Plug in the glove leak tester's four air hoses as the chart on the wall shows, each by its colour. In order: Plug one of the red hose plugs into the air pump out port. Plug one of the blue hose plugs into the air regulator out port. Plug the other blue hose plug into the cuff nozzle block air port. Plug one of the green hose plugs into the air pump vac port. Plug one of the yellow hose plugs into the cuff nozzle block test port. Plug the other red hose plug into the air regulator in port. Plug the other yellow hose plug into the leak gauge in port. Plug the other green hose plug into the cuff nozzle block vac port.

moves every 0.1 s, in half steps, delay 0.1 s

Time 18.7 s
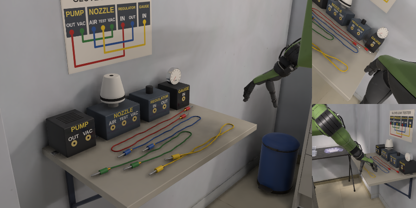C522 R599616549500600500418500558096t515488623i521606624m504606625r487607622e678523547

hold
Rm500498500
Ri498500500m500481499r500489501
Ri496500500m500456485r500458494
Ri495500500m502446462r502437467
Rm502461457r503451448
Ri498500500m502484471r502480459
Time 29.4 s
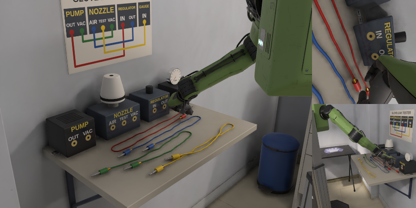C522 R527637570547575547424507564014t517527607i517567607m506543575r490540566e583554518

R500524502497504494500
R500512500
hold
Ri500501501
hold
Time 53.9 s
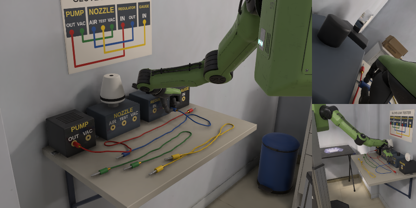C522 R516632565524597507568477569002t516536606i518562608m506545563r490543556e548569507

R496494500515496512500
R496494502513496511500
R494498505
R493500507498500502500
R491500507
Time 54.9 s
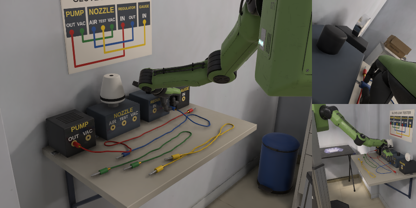C522 R514631567518597514569477569002t514537606i518562608m506545563r490543556e550569508

R496502504516496516500t505520487i504481487
R496502504518494520500t506521486i505479486
R496502504518494520500
R494500505518496522500
R493498507519498526500
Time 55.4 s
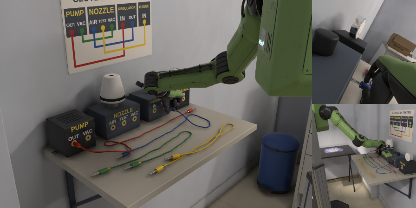C522 R514632568506596526569477569002t513537606i518562608m506545563r490543556e558570508

R491498507517498528500
R491498509515498527500
R487498509508500519500
R485498512503504510500
R485498512500506504500
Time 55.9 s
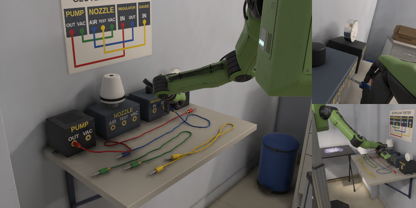C522 R512632569486591538572483567002t513537606i518562608m506545563r490543556e566569510

R487500507498506502500
R492500505
hold
hold
R496500504500506502500
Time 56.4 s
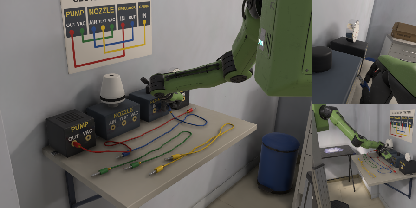C522 R510632571485591538575485564002t514537606i518561608m506545563r490543556e563569509

R491500509498510504500
R487500509498510502500
R487500509498506502500
R489500509498504502500t506522485
R493500509
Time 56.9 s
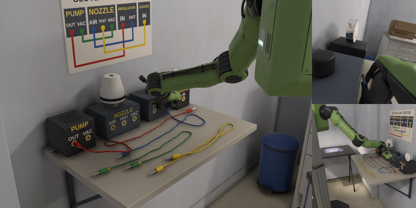C522 R508632573485591538579488560001t514537607i518561608m506545563r490543556e558570509

R493498507498496500500
R491500509500492500500
R491500509500490498500
R493498507500490498500
R498498500502490498500
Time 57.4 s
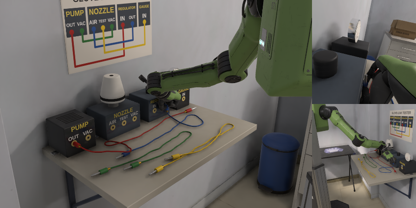C522 R508632573485591537577488562001t514537606i518561608m506545563r490543556e559569509

R504498496502490498500
R504500496
hold
Rt505518488i503484490m500501499r500500499
Rt504514491i502488493m500501498r500501499
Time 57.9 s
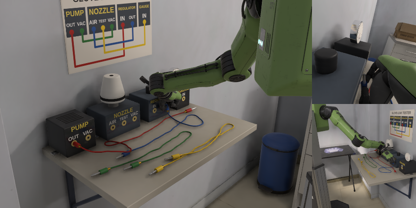C522 R508632572484591537573486567001t515537607i518561608m506545563r490543556e562569510

R504500498500498498500t503509494i500492495
R513500489502492498500t503507495i500493496
R522502480504486496500t502507496i501494497m500500501
R527500475503476494500t501506497i501495498r500499500
R525500475501468492500i501496498
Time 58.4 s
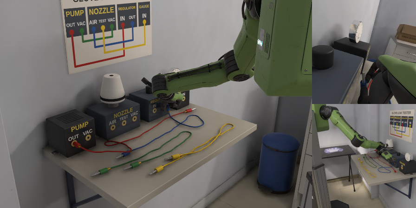C522 R511632570483591537568483571002t518536606i518561607m506546562r490544555e569567511

R523502473501462492500t500505497
R521502474499462494500r500500501
R521502474497462494500i500497499
R519502474497462494500i500496498
R515504472495462494500t500504498i500497499m500499501
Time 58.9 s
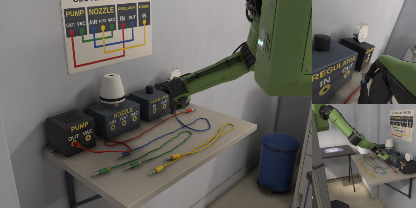C522 R517632564478592532543480588002t517536606i518561607m506546562r490543556e581560515

R513506470493464493500i501497499
R509508471491464493500
R503510472491464493500
R495512472491464491500
R489514473491464491500
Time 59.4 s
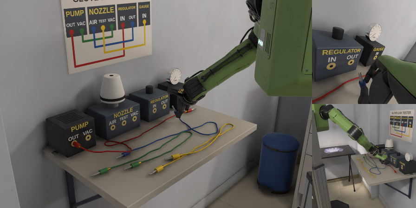C522 R519634555475595517508484598001t517537606i519561608m506545563r490543556e588547521

R485518475491464491500
R482520480493464491500
R480520484495462492500
R476520486496466496500t501502499i500498499
R474520485492478505500t501502499i500498499
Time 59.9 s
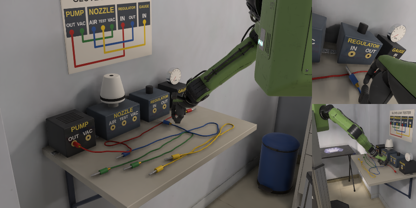C522 R515639550480598504475491596000t517540604i519558606m506545563r490543556e588548520

R477514488491492511500t500500503i500497502m500499511r500497510
R485506494t500500503
Rt500501502i500497501
Rt500503500i501495500
Rt500502498i500497498
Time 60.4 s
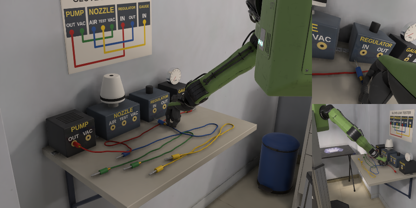C522 R511641547475597498469494595000t518541606i519555608m506544573r490540565e589551519

R500498500500502500500t500502498m500500499r500500499
R500488500498508502500t500497499i500503499m500500499
R500482500499518506500t500489502i499510500m500500501r501500500
R502482500497528508500t499485501i498513501r500500501
R502488500497534512500
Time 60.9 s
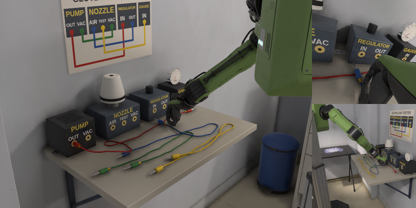C522 R511639548472596500478494597002t518535607i518560607m506544574r490540565e588549520

R502490500497536512500
R502490500498538514500
R502490500498538514500
R502490502500536514500
R500492502499536512500
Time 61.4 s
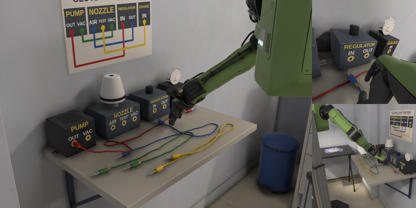C522 R511636548462592508511496599014t517526606i517567608m506544575r490540566e588553518

R500492504499536512500
R500494504500534514500
R500494504499530512500
hold
R500498502500506502500
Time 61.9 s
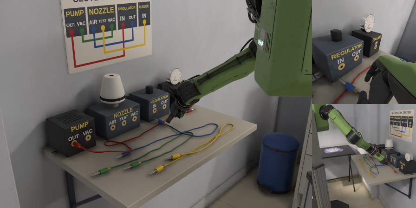C522 R511634549456588519537499593014t517526606i517567608m506544575r490540566e587558515

hold
hold
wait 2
R498500498
hold
hold
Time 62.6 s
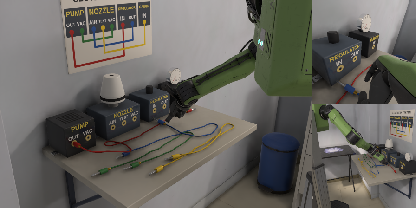C522 R511634550456588520540499592014t517526606i517567608m506544575r490540566e587558515

hold
R483508508500504500500
R467518514498510498500
R459528514496514498500
R465530512494512499500
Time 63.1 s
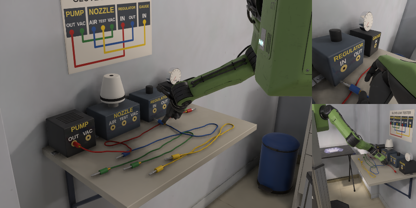C522 R507637551458588521544500590014t517526606i517567608m506544575r490540566e584563512

R477528509494510499500
R490520505496506500500
R498510502
hold
hold
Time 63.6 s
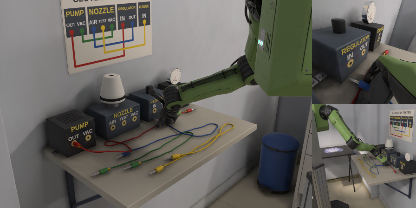C522 R502642553459589520549503587014t517526606i517567608m506544575r490540566e576571507

Rt501503500i501496500
R500500500t501505500i501495500
Ri501495500
Rt500503500i500495500
Ri500495500
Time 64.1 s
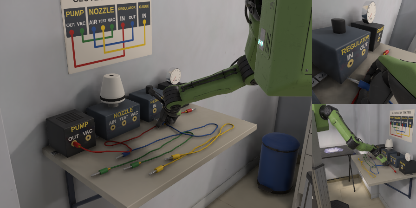C522 R502642553459589520549503587007t518531607i518562608m506544575r490540566e576571507

Rt500502500i501495500
Rt500499499i500499499
Rt501504498i501495497m500500499r500500499
Rt501509496i502490495m500500497r500500497
Rt501512495i502488494
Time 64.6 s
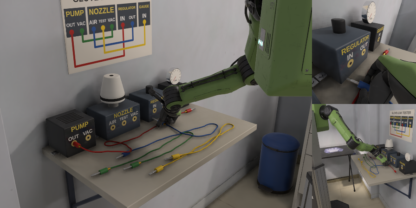C522 R502642553459589520549503587003t518532606i519557608m507544573r490540565e576571507

Rm500500497r500500497
Rt501512495i502488494m500500497r500500497
Rm500500497
Rt501512494m500500497r500501497
hold
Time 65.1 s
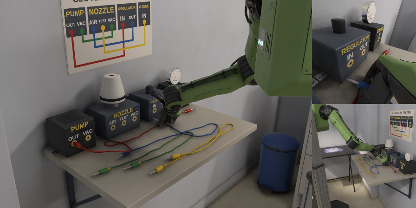C522 R502642553459589520549503587002t518533606i518557608m507544569r490540561e576571507

R502498498m500500497r500501497
R508482495504504496500
R515464494507508491500m500500497r500501498
R524458499508514485500
R533462508510520479500
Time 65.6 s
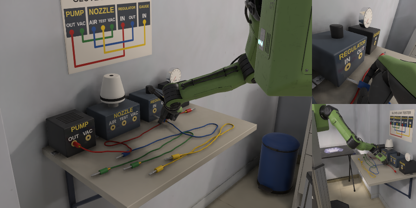C522 R505638552463590524552498585002t518534606i518557608m507544565r490542557e577569508

R538474520509526473500m500501498r500501499
R541482530507526471500
R539492540503526472500
R531496547501526476500
R515500543498520484500
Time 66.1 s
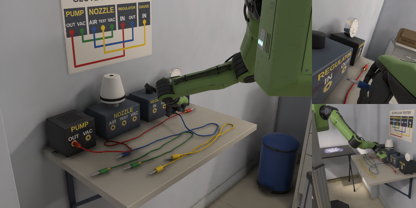C522 R516633561493594534568479570003t518534606i518557608m507545562r490543556e569570509

R500502534497510490500
R494500519498504496500
hold
R502498500
hold
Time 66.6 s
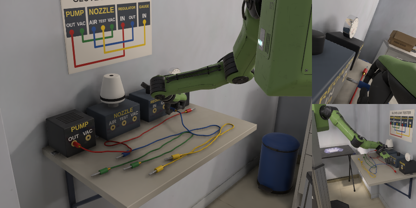C522 R516633566499595533571478567003t518534606i518557608m507545562r490543556e564570509

hold
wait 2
R498500500
R496500502
R494500505
R493500507498500500500
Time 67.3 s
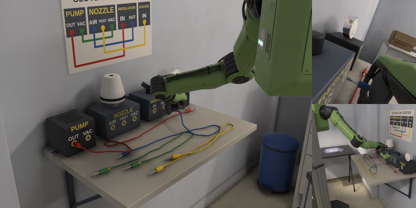C522 R516633566499594533571478567003t518534606i518557608m507545562r490543556e564570509

R491500507
R493500507500500502500
hold
hold
hold
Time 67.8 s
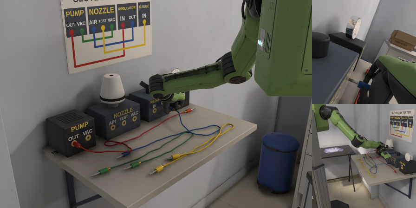C522 R514633568498595532571479567003t518534606i518557608m507545562r490543556e562570509

R496500502503498506500t502514492i503485491m500500501
R494500503507496513500t503521487i505479485
R494500503510496519500t503522486i505478484
R494500503508498519500t503522486
R491500507505502513500
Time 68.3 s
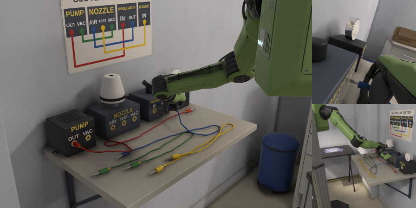C522 R513634568487592537572483568002t517534606i518557608m507545563r490543556e566569509

R485498512501504508500
R483498512498506504500
R481498512498504504500
hold
hold
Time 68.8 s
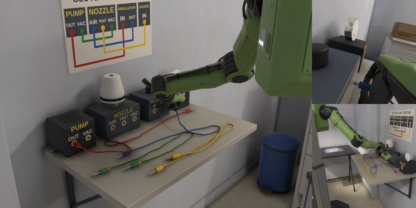C522 R511634570485591538575485565002t516535606i518557608m507545563r490543556e564570509

R492498505500500500500
R491498507
R487498509498506502500
R483498512498510504500
R479498514498510504500
